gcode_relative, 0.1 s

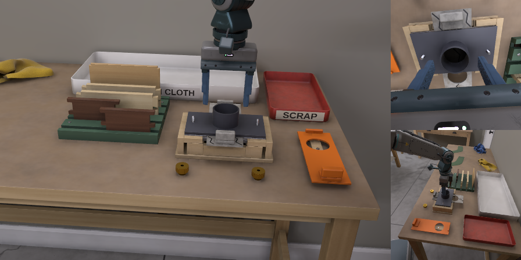R 614 108 117, 0 0 -100, 34 94 0, 75. Camera -187 422 496, 84 -26 -47, -28 -96 2

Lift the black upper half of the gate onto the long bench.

G91 G1 X0.2 Y-0.2 Z-8.9 A0.0 B0.0 C0.0 S78.6
